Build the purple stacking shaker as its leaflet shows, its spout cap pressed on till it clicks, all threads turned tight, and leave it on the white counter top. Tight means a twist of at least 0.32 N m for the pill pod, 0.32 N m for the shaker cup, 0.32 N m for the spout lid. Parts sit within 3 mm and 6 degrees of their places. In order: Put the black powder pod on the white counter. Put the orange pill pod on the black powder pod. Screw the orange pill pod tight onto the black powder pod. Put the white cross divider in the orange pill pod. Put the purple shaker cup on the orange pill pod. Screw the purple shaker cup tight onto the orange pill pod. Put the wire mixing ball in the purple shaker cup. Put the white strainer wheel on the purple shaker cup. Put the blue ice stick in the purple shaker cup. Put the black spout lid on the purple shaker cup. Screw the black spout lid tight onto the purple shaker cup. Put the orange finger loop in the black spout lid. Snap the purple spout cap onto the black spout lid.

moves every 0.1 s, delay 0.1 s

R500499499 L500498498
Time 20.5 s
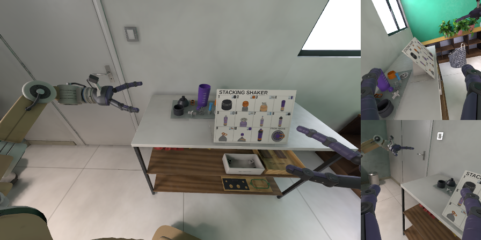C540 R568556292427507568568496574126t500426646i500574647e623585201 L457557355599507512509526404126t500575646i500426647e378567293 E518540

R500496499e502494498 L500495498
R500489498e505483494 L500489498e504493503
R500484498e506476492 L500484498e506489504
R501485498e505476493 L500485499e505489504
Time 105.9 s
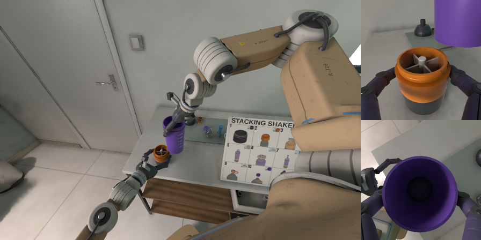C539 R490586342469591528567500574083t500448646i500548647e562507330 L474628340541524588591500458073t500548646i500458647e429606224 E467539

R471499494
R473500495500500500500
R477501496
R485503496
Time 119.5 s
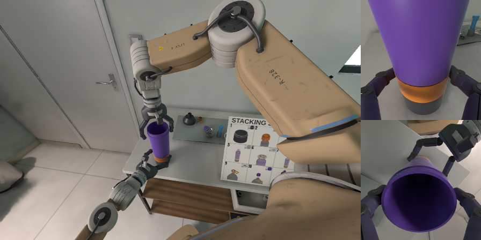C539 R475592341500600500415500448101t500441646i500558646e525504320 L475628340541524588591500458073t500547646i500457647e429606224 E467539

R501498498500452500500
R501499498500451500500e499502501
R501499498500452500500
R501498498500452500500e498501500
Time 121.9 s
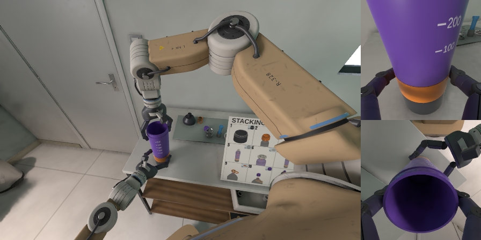C539 R475593341500600500406500467083t500449646i500549647e526510323 L475628340541524588590500457073t500547646i500457647e429606224 E467539

R500498500500555500500e497500498
R500498499500548500500
R501498499500539500500e497503500
R501498500500532500500e497499498 Lt500473496i500540488
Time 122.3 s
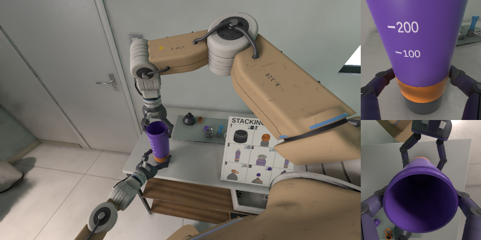C539 R475592341500600499407500538083t500449646i500549647e526510324 L475628340542524588590500457073t500547646i500457647e428606224 E467539

R501498499501525500500
R500498499501520500500 Lt500473496i500542487
R500498499500518500500
R501498499500513500500
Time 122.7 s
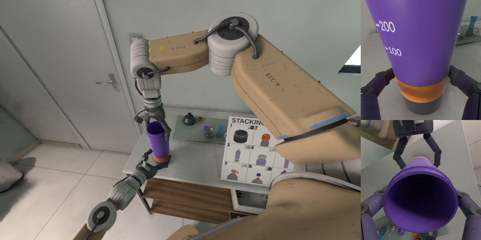C539 R475592341500600500423500564083t500449646i500549647e526510324 L475628340543524587590500456073t500547646i500457647e428605225 E467539

R501498499500507500500
hold
hold
Rt500514500i500478498 Lt500486499i500522496
Rt500499500i500500501 Lt500499500i500500501
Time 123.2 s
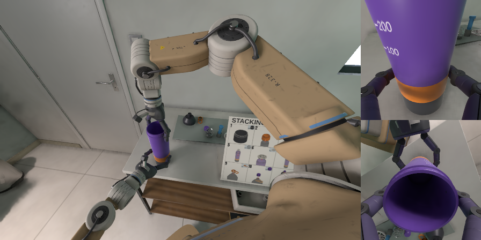C539 R475592341500600499425500566083t500449646i500549647e526510324 L475628340544524587589500455074t500547646i500457647e427605225 E467539

Rt500498500i500502500 Lt500502500i500498500
Rt500496500i500504500 Lt500504500i500496500
Rt500492500i500508500 Lt500508500i500492499
Ri500507500 Li500492499
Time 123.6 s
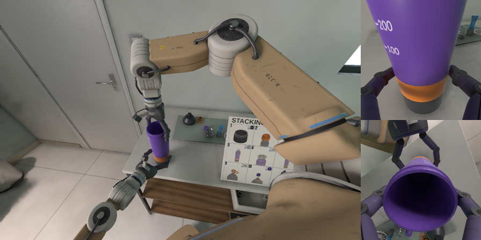C539 R475592341500600500427500568094t500443646i500554647e526510324 L475628340542524588590500457084t500552646i500452647e428606224 E467539

Rt500495500 Lt500503500
Rt500500501i500501499
Rt500502500 Li500499500
Lt500499500
Rt500498500i500503500 L500498498t500505501i500494500
R500497498 L499498497
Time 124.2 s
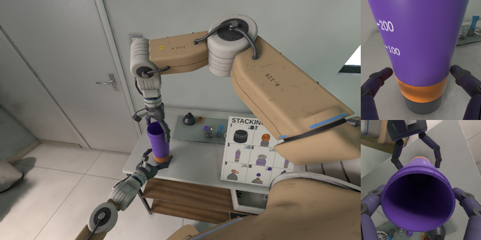C539 R475592341500600500427500568100t500441646i500558646e526510324 L475628340541524588591500458092t500555646i500446647e429606224 E467539

R500493498e497494495 L496497492
R501487498e497488492 L493495485
R501480498e497485490 L490492477
R500474498 L487490470
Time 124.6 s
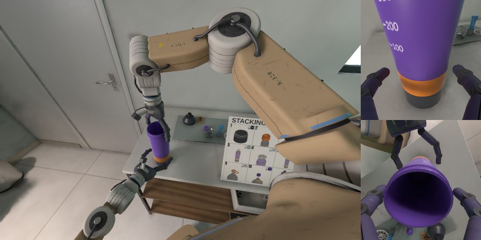C539 R475589341500600499427500568106t500438646i500561647e526506321 L473627335541524588591500458103t500560647i500441647e425608218 E467539

R500470499 L485490466
R500472498 L485490467
R501477499e494488487 L487491472
R501484499e495490489 L492494481
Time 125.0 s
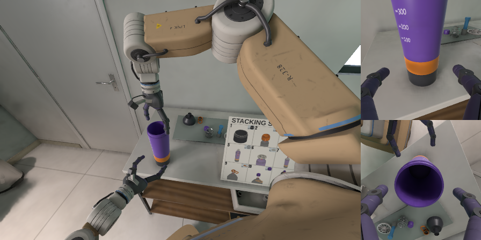C539 R475577341500600500427500569106t500438646i500561647e525500317 L466623322541525588591500458103t500560647i500440647e418610205 E467539

R501490499e496495493 L496496490
L499498496
hold
hold
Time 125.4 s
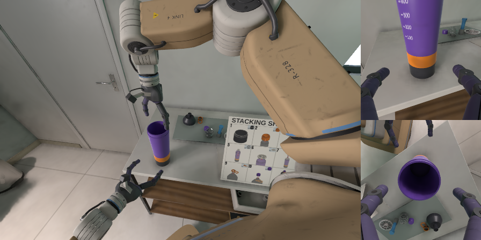C539 R475574342500600500427500568106t500438646i500561647e525498315 L464622318541524588591500458103t500560647i500440647e417610203 E467539

hold
hold
R502499499
hold
hold
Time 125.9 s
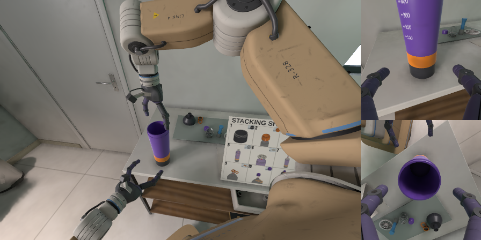C539 R475574341500600500427500568106t500438646i500561647e525498315 L464622318541524588591500458103t500560647i500440647e417610203 E467539

R501499498
hold
R501499499500499500500t500508500i500494500
R502498500500495500500t500514500i500488500
R504496502500489500500i500488500
R509494504500479501500i500488500
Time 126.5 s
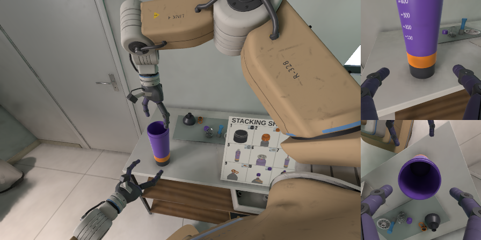C539 R476573342500600499421500562084t500450646i500551647e525497315 L464622318541524588591500458103t500560647i500440647e417610203 E467539

R513493507500471502500t500503500i500495500
R517493509500465501500t500503500i500495500
R521494511501461501500t500505500i500496500
R524496513502459500500t500501500i500489499e517498507
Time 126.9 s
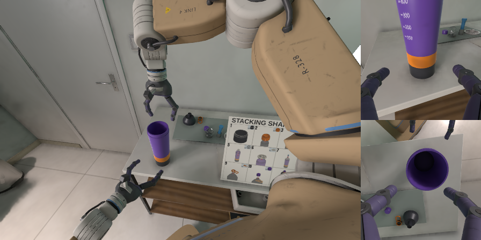C539 R483571346498600499401498515072t500455646i500544647e532493315 L464622318541524588591500457103t500560647i500440647e417610203 E467539

R528499513502459499500t500501500i500498500e517502510
R531503514502460498500t500502500i500496500e518502509
R533506515503459497500i500503501e518502507
R535509516503459496500i500503500e518504508
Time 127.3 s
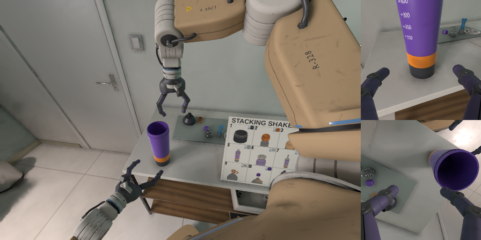C539 R495572353500600502411501455065t500457646i500539647e542494319 L464622318541524588591500457103t500560647i500440647e417610203 E467539

R536512517503459494500i500503500e517505509
R536516517503460493500e516507510
R537519518503460492500e517512512
R537522518502461491500e515514512
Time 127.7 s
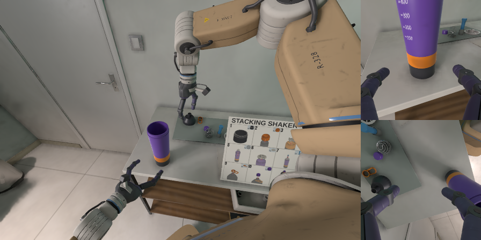C539 R512580362506600508454510412068t500457646i500542647e551497324 L464622318541524588591500457103t500560647i500440647e417610203 E467539

R537524519502462490500e514515512
R535527519502463489500e512518513
R532529519502464488500e510521513
R531532519502465487500e507523513
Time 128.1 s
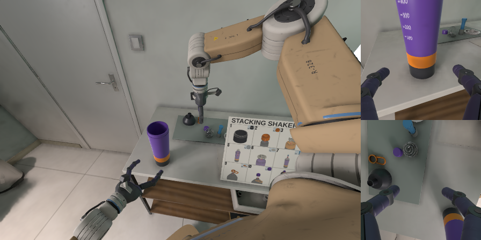C539 R528593371516598516511514402068t500457646i500542647e557505329 L464622318541524588591500457103t500560647i500440647e417610203 E467539

R529533519501468487500e505526513
R527535519500469486500e501528513
R524536518500471486500e500532513
R519533515501477487500e499531511
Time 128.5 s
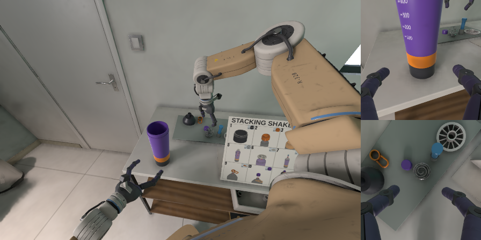C539 R540609380526594524557506418068t500457646i500542647e559517334 L464622318541524588591500458103t500560647i500440647e417610203 E467539

R513527511501483491500e498525508
R507519505501489494500e498518505
R503510501e499512503
Re499508502
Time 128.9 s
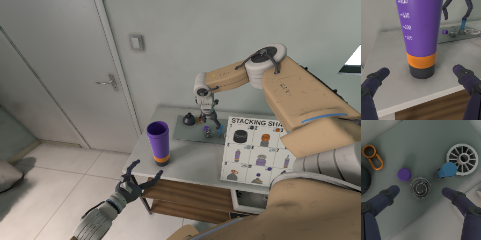C539 R544618384530591530570500429068t500457646i500542647e559525337 L464622318541524588591500458103t500560647i500440647e417610202 E467539

R500500499500500500500
hold
hold
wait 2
R499497498
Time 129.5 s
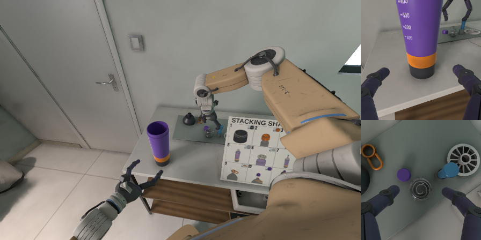C539 R544618384530591530570500429068t500457646i500542647e559526337 L464622318541524588591500458103t500560647i500440647e417610203 E467539

R498497498
hold
hold
hold
R500502499
